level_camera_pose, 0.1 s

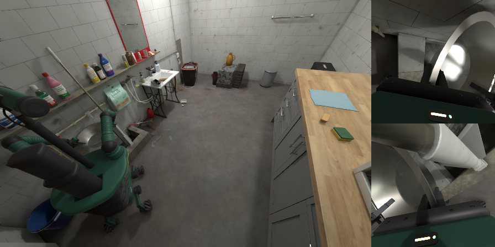R -1057 1094 1012, -48 84 -25, 74 54 40, 13. L -1279 1079 828, 10 87 48, 53 -46 72, 13. Base. Camera 1648, -7 71 70, 100 9 0
R236773503452584475574554540013 L180770457510587548553454572013 B500500500

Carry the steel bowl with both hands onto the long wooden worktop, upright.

R240771500449582475574557536000 L183768456513587548555453569000
